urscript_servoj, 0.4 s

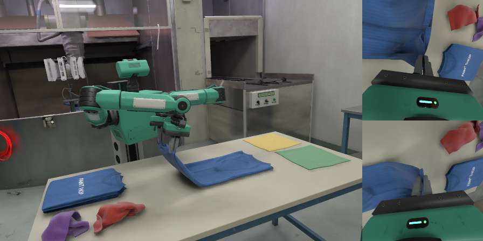R joints 115 24 -112 86 -67 97 -105, 611 -154 1008, -15 -23 -96, -32 -91 26, 6. L joints 99 13 -84 112 88 -79 82, 459 -106 1007, 18 -29 -94, -33 -92 22, 4. Torso joints 551. Base. Camera 1416 -761 1383, -75 62 -23, 65 75 -7
servoj([2.0043, 0.4227, -1.9587, 1.4940, -1.1718, 1.6858, -1.8341]) # right
rq_move(240) # right
servoj([1.7337, 0.2298, -1.4716, 1.9517, 1.5354, -1.3754, 1.4369]) # left
rq_move(246) # left
set_torso([0.551])
set_base([0.000, 0.000, 0.0000])

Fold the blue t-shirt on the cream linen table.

servoj([2.0031, 0.4175, -1.9593, 1.4890, -1.1715, 1.6879, -1.8343]) # right
rq_move(245) # right
servoj([1.7316, 0.2343, -1.4707, 1.9525, 1.5358, -1.3734, 1.4337]) # left
rq_move(248) # left
set_base([0.003, 0.008, 0.0000])
